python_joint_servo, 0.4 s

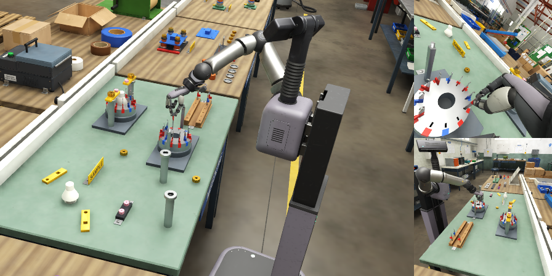R joints 136 34 50 115 -82 -30 54, 476 31 147, -7 23 -97, 88 47 5, 0, tips 12 32 104, 14 45 106, 6 37 61, -9 34 54. Torso joints 721. Base. Camera -157 1504 1000, 27 -82 -51, -92 -37 11
arm.servo_j([2.367, 0.588, 0.881, 1.999, -1.428, -0.520, 0.940])
arm.gripper.move(0.000)
arm.move_thumb(0.012, 0.032, 0.104)
arm.move_index(0.014, 0.045, 0.106)
arm.move_middle(0.006, 0.037, 0.061)
arm.move_ring(-0.009, 0.034, 0.054)
torso.move(0.721)
base.move(0.000, 0.000, 0.000)

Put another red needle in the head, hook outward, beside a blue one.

arm.servo_j([2.345, 0.610, 0.896, 1.993, -1.406, -0.512, 0.859])
arm.move_thumb(0.012, 0.033, 0.104)
arm.move_index(0.014, 0.043, 0.106)
arm.move_ring(-0.009, 0.034, 0.055)
